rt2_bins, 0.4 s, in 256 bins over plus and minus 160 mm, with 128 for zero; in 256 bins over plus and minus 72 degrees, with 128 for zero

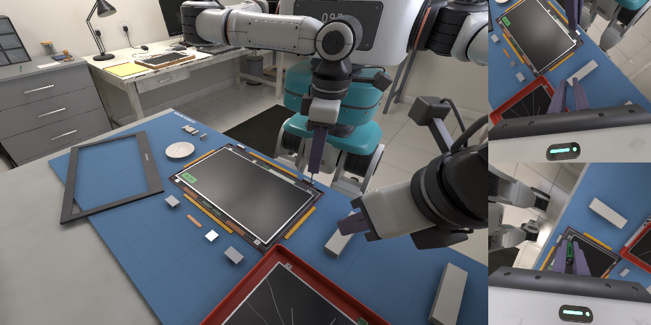R 353 89 98, 0 0 -100, 96 27 1, 13. L 493 211 119, -30 -40 -87, -80 60 0, 16. Base. Camera 793 226 443, -63 -48 -61, -59 80 -2

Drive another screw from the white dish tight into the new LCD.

0 128 127 144 128 128 129 255 128 128 128 128 128 128 222 128 128 128
